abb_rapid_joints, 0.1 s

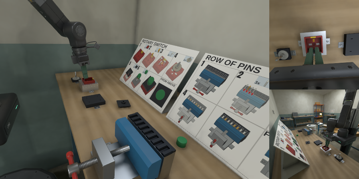R joints -27 33 106 -5 34 26, 473 125 74, 14 1 -99, 9 -100 0, 5. Torso joints 484. Camera 372 -630 351, 43 80 -42, 90 -44 8
MoveAbsJ [-26.9,32.5,105.8,-5.0,34.3,25.7], vmax, fine, tool0;
g_MoveTo 5.3;
Set_torso [483.9];

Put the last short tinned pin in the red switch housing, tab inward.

MoveAbsJ [-26.7,32.8,105.4,-4.9,34.4,25.4], vmax, fine, tool0;
g_MoveTo 0.3;
